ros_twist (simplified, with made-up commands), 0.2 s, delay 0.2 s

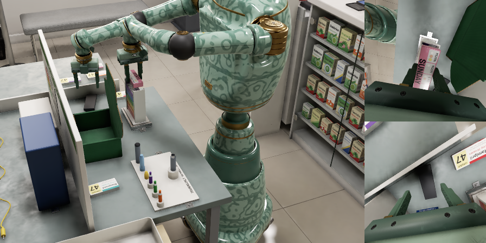R 567 -322 90, 0 0 -100, -92 38 0, 76. L 430 -105 199, -1 0 -100, 100 -7 -1, 39. Base. Camera 966 1387 1023, -38 -75 -55, -89 45 1

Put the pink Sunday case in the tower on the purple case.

right_twist: {linear: {x: 0.000, y: 0.000, z: 0.000}, angular: {x: 0.00, y: 0.00, z: 0.00}}
right_gripper: {position: 0.076}
left_twist: {linear: {x: 0.004, y: -0.001, z: -0.024}, angular: {x: 0.00, y: 0.00, z: 0.00}}
left_gripper: {position: 0.029}
cmd_vel: {linear: {x: 0.000, y: 0.000}, angular: {z: 0.00}}
